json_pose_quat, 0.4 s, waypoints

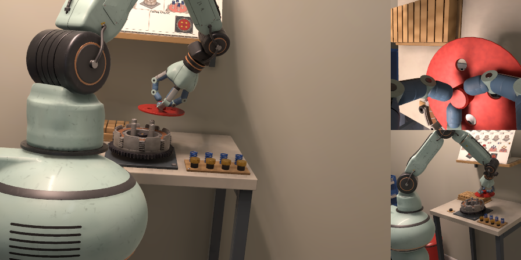R 450 -198 138, 28 51 -81, -43 -68 -59, 19, tips 0 -13 129, 18 8 132, -18 8 132. Base. Camera -1035 -135 431, 97 -11 -24, -9 -99 9
{"arm": {"position": [0.450, -0.198, 0.138], "rotation": [0.300, -0.915, 0.260, -0.070], "gripper": 0.019, "thumb": [0.000, -0.013, 0.129], "index": [0.018, 0.008, 0.132], "middle": [-0.018, 0.008, 0.132]}, "base": [0.000, 0.000, 0.000]}

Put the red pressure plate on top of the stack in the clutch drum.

{"arm": {"position": [0.378, -0.153, 0.136], "rotation": [0.310, -0.950, 0.033, -0.008], "gripper": 0.005, "thumb": [0.000, -0.009, 0.127], "index": [0.004, 0.003, 0.123], "middle": [-0.004, 0.003, 0.123]}}
